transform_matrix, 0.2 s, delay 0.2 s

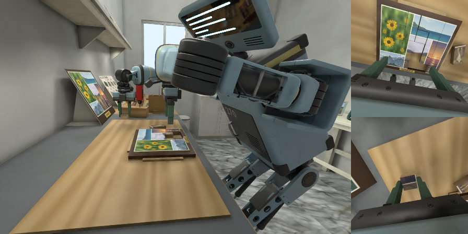R 640 -258 74, 1 0 -100, -100 8 -1, 38. L 419 19 127, 0 0 -100, -1 -100 0, 110. Base. Camera 488 651 291, -15 -96 -25, -99 14 4
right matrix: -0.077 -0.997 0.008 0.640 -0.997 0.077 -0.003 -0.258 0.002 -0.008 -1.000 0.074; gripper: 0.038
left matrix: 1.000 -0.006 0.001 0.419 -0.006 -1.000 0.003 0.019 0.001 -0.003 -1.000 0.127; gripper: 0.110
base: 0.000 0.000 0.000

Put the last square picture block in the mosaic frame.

right matrix: -0.054 -0.999 0.002 0.545 -0.999 0.054 0.000 -0.183 0.000 -0.002 -1.000 0.077; gripper: 0.030
left matrix: 1.000 -0.004 -0.001 0.462 -0.004 -1.000 0.007 0.115 -0.001 -0.007 -1.000 0.174
